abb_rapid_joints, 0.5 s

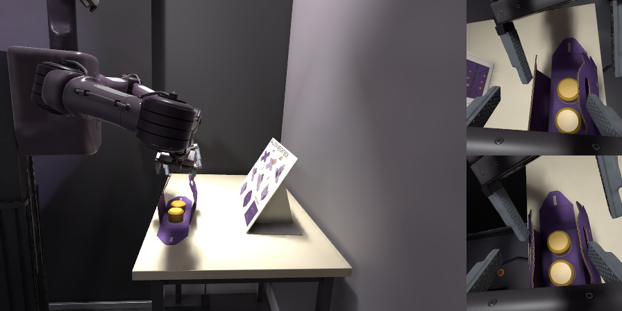R joints 76 51 -89 126 -47 -2 -92, 375 13 173, 4 66 -75, 95 -26 -18, 110. L joints 95 59 -109 123 -37 11 -137, 409 48 178, 4 -68 -74, -92 25 -29, 110. Torso joints 733. Base. Camera 197 -996 471, 35 91 -22, 94 -35 5
T_ROB_R: MoveAbsJ [76.3,50.5,-88.8,125.8,-47.2,-2.0,-91.6], vmax, fine, tool0;
T_ROB_R: g_MoveTo 110.0;
T_ROB_L: MoveAbsJ [95.2,59.3,-109.5,123.0,-36.6,11.2,-137.1], vmax, fine, tool0;
T_ROB_L: g_MoveTo 109.8;
Set_torso [733.0];
Set_base [0.0,0.0,0.0];

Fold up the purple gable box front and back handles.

T_ROB_R: MoveAbsJ [74.8,50.4,-91.7,130.2,-44.1,-17.4,-99.0], vmax, fine, tool0;
T_ROB_R: g_MoveTo 70.0;
T_ROB_L: MoveAbsJ [95.1,59.3,-109.4,123.1,-36.5,11.0,-137.1], vmax, fine, tool0;
